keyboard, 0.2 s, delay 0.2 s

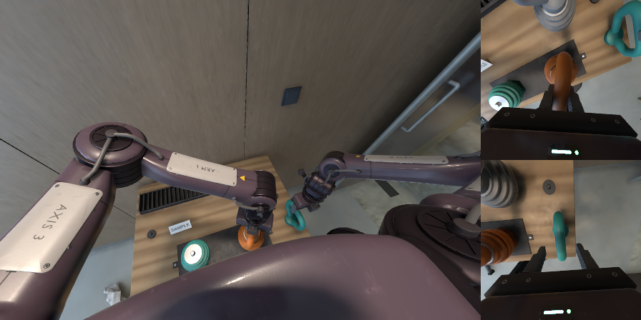R 252 657 245, 0 100 0, 95 0 30, 60. L 45 617 158, 0 100 -1, 97 0 -23, 25. Base. Camera 819, 0 80 60, 100 0 0

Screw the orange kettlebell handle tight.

R> f25 L> x25
